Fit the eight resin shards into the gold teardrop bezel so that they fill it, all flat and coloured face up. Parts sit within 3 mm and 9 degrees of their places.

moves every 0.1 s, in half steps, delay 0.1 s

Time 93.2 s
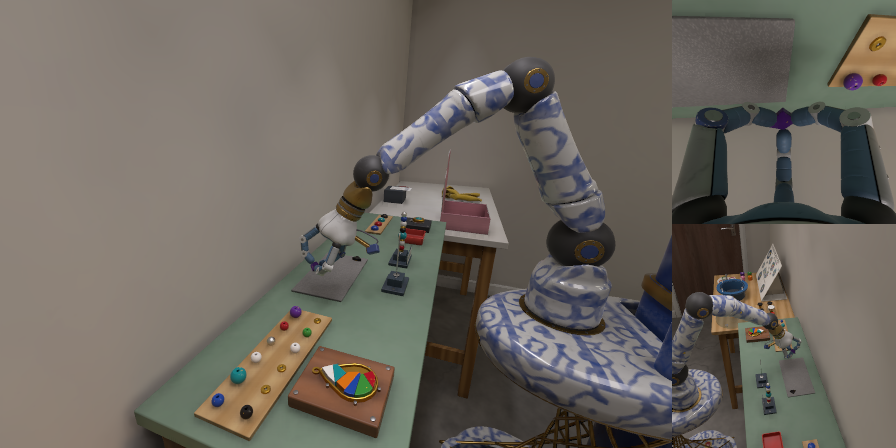C519 R491583412453588504438470428019t500482632i516509633m485508633e589485411

R519500372518436497500
R525500374518436497500
R533500376519438488500
R538502381519438476500
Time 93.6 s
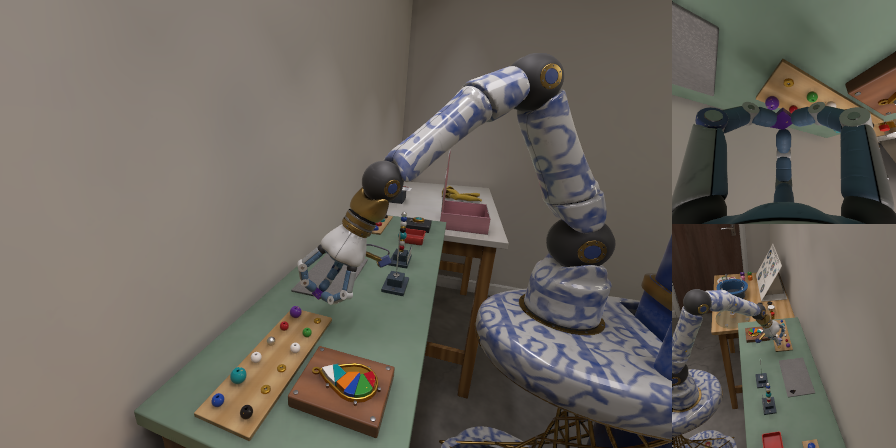C519 R495583383455589494479483404019t500482632i515508633m485508633e590484406

R537508390520440465500
R538512399521442461500
R533516420518454462500
R527518442516466465500
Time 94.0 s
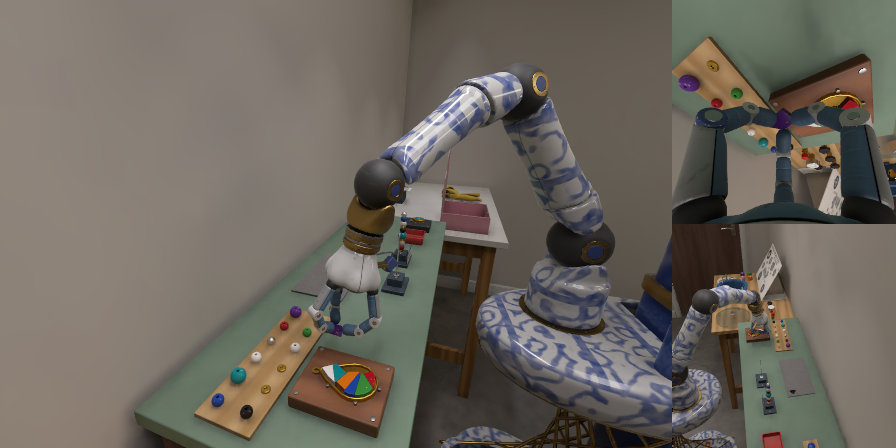C519 R505585358480598493523498403019t500482632i515508633m485508633e580490402

R516522465510480476500
R507522483505490487500
R505512496
hold
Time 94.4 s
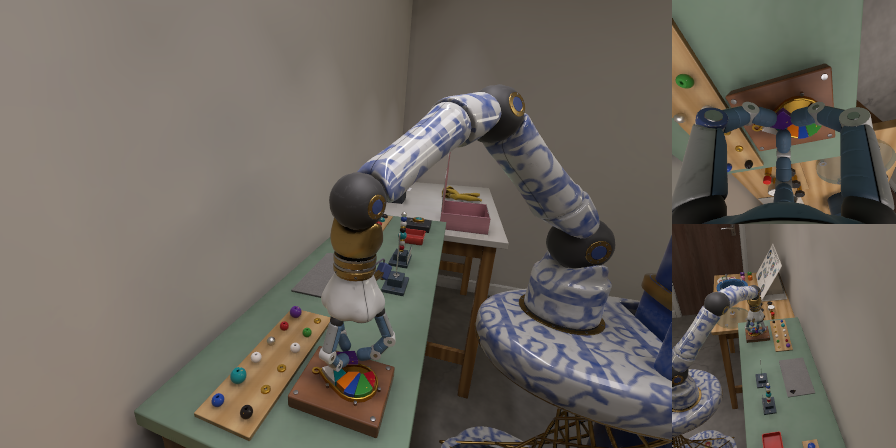C519 R509589350500600500540500409019t500482632i515508633m485508633e570499396

hold
R499500502
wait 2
R500502500
R500506500500502500500
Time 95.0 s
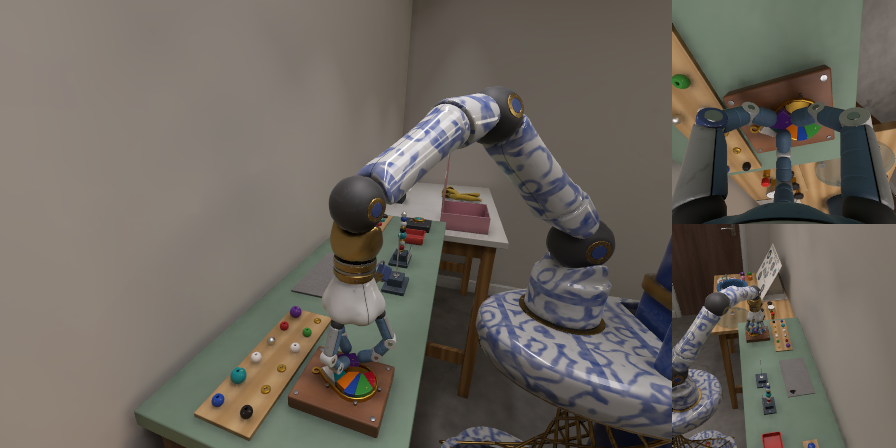C519 R509590349500600500540500409019t500482632i515508633m485508633e570499396

R502510501500504500500
R501508498
R501504494
hold
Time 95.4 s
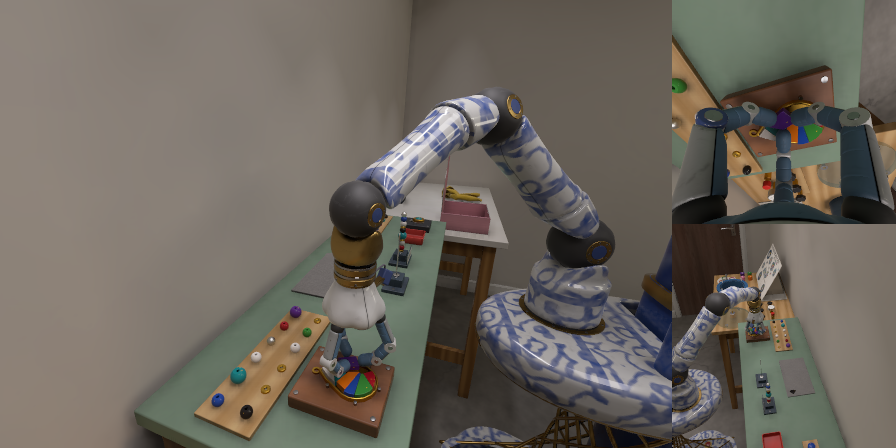C519 R509591349500600500539500408019t500482632i515508633m485508633e569499396

R499500497
R499500497
R501504498
hold
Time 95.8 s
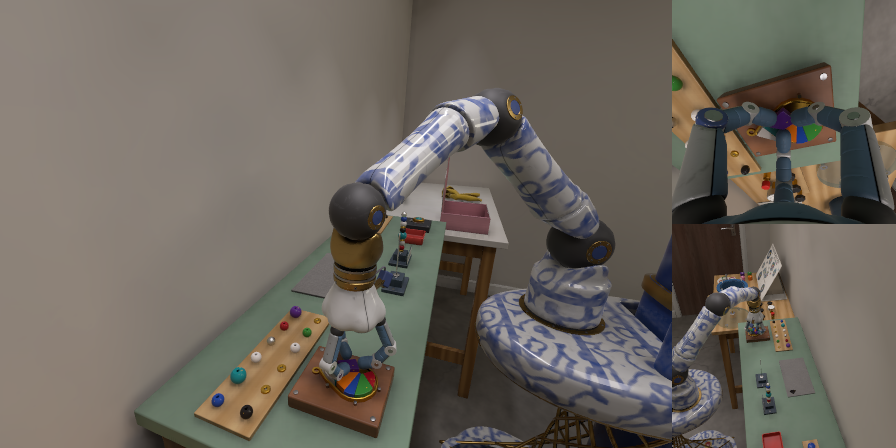C519 R509592348500600500539500408019t500482632i515508633m485508633e569500395

R500502500
R499502502
R499506502
R500506500
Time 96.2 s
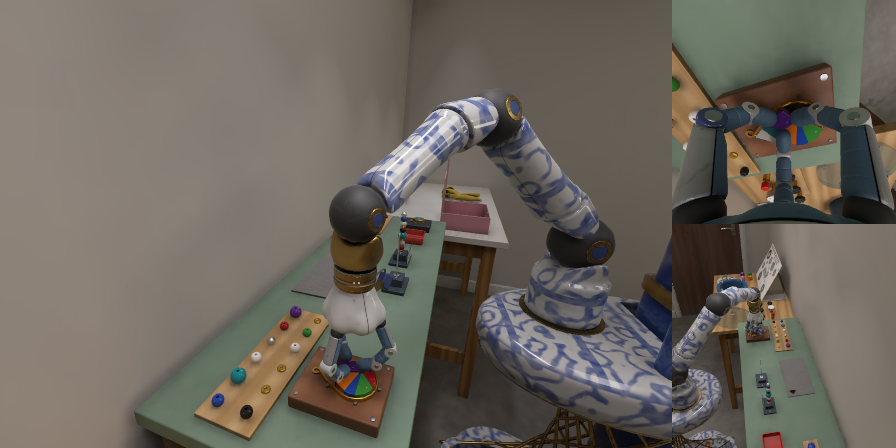C519 R509593348500600500539500408019t500482632i515508633m485508633e569500395

R500498500
hold
hold
hold
